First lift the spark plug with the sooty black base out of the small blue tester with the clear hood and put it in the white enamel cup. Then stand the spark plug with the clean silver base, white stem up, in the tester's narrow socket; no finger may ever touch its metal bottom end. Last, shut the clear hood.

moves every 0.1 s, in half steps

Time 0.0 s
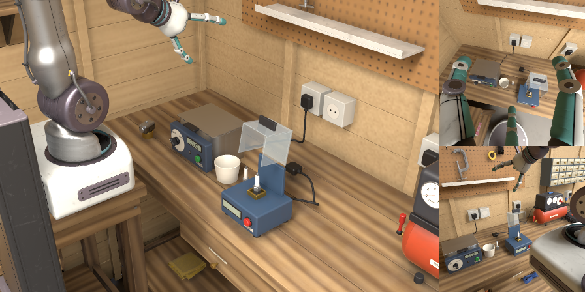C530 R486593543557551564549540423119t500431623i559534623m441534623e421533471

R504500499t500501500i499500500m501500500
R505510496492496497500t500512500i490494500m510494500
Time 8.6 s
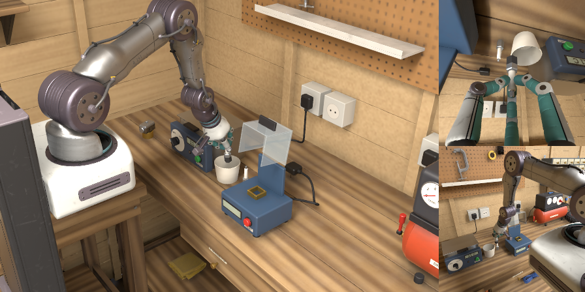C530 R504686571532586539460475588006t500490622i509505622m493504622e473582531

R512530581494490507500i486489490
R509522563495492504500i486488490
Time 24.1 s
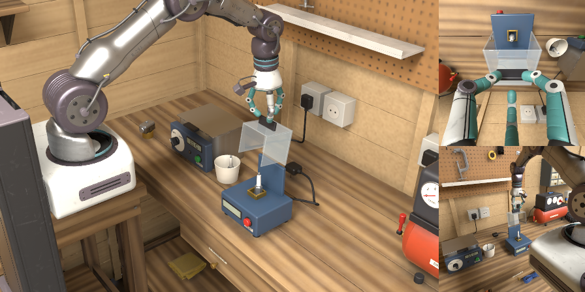C530 R528644538507600504488497599034t500476623i521512623m479512623e480565509

R496528495
R496516495500500500500
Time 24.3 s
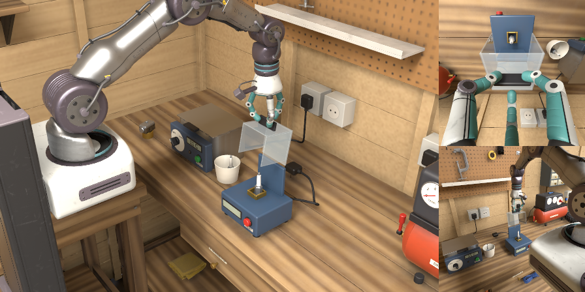C530 R528648538506600503488497599034t500476623i521512623m479512623e481566509

R499506496
hold
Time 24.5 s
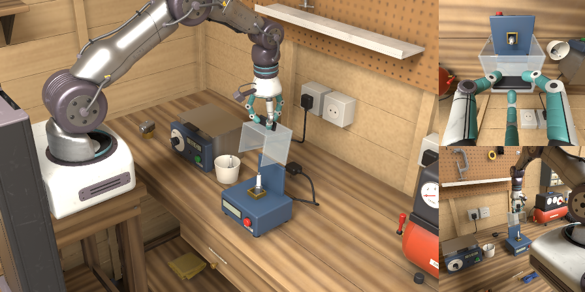C530 R528649538506600503488497599034t500476623i521512623m479512623e481567509

hold
R481508484505500492500
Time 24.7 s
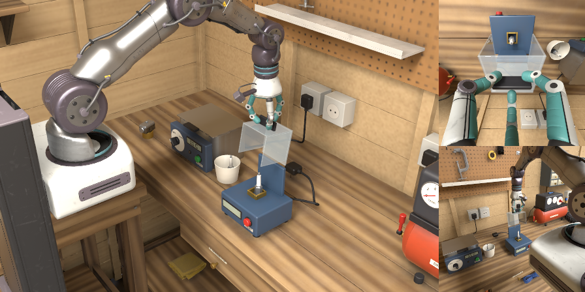C530 R528649538506600503488497599034t500476623i521512623m479512623e481567509

R460520468509500484500
R447528458511500479500
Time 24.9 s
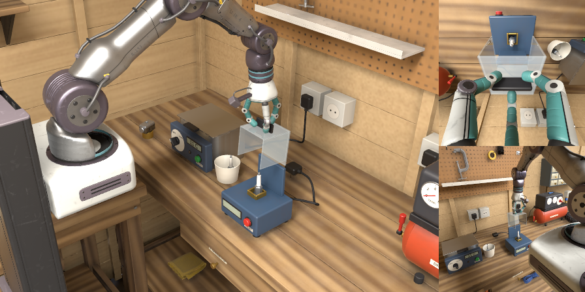C530 R526650537510599506488496599034t500476623i520512623m479512623e478562508

R445536457513500478500
R446544459514502475500
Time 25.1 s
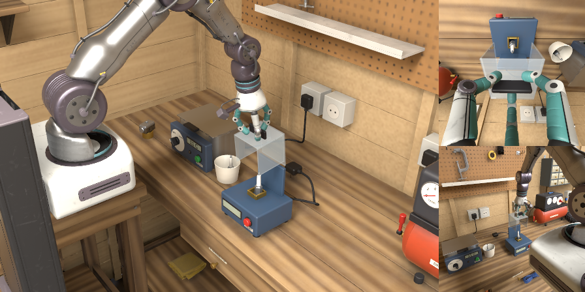C530 R520654532519598511487491599034t500476623i520512623m479512623e475557505

R451550461514502475500
R457556465514502475500
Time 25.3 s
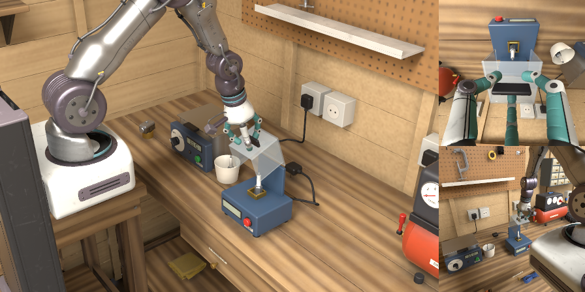C530 R515659528528595516487487598034t500476623i520512623m479512623e474556504

R460562468514502475500
R468566474514502475500
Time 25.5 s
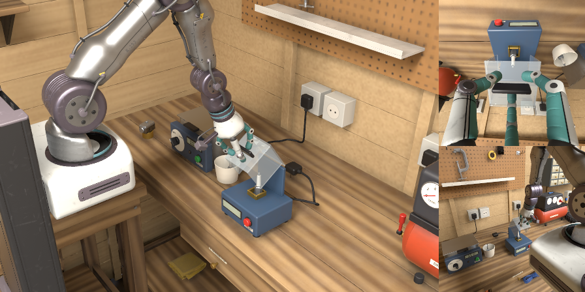C530 R511666525536591520486483598034t500476623i520512623m479512623e477559506

R475568480514502475500
R482568486514500475500
